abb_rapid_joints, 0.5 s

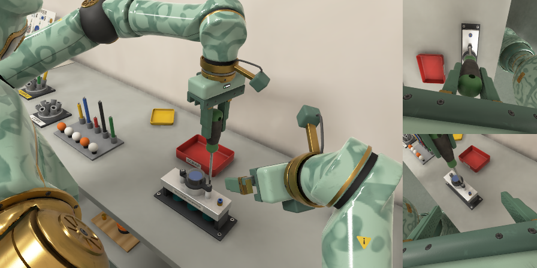R joints 38 66 0 124 -101 99 -51, 418 -259 270, 29 69 -66, 92 -39 0, 110. L joints 123 -9 -90 67 -106 117 -52, 444 -107 282, 1 0 -100, -100 0 -1, 32. Torso joints 299. Base. Camera 80 -455 614, 57 60 -57, 75 -66 5
T_ROB_R: MoveAbsJ [38.3,66.1,0.4,124.0,-101.4,99.4,-51.5], vmax, fine, tool0;
T_ROB_R: g_MoveTo 109.6;
T_ROB_L: MoveAbsJ [122.9,-8.9,-90.4,67.1,-106.2,117.3,-52.2], vmax, fine, tool0;
T_ROB_L: g_MoveTo 31.5;
Set_torso [299.3];
Set_base [0.0,0.0,0.0];

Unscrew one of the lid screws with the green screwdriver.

T_ROB_R: g_MoveTo 110.0;
T_ROB_L: MoveAbsJ [125.6,-9.2,-94.2,66.5,-100.3,113.8,-115.8], vmax, fine, tool0;
T_ROB_L: g_MoveTo 0.2;
Set_base [0.1,-0.2,0.0];
